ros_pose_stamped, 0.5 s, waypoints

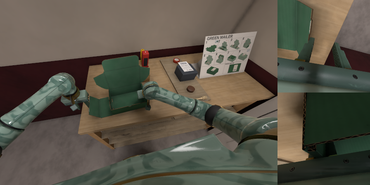R 489 -153 27, 53 0 -85, -1 100 0, 9. L 473 221 60, 3 2 -100, -1 100 2, 43. Base. Head -15 53. Camera 115 -20 573, 58 -15 -80, -26 -97 0
right_pose: {position: {x: 0.4886, y: -0.1530, z: 0.0268}, orientation: {x: -0.004, y: 0.961, z: -0.001, w: 0.275}}
right_gripper: {position: 0.0093}
left_pose: {position: {x: 0.4729, y: 0.2213, z: 0.0603}, orientation: {x: -0.005, y: 1.000, z: 0.012, w: 0.014}}
left_gripper: {position: 0.0435}
base: {forward: 0.0000, left: 0.0000, turn_left: 0.000}
head: {pan: -0.261, tilt: 0.925}

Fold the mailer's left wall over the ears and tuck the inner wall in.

right_pose: {position: {x: 0.4879, y: -0.1492, z: 0.0223}, orientation: {x: -0.003, y: 0.961, z: 0.006, w: 0.277}}
right_gripper: {position: 0.0064}
left_pose: {position: {x: 0.4841, y: 0.1799, z: 0.1220}, orientation: {x: -0.006, y: 0.985, z: 0.002, w: 0.173}}
left_gripper: {position: 0.1003}
head: {pan: -0.260, tilt: 0.926}
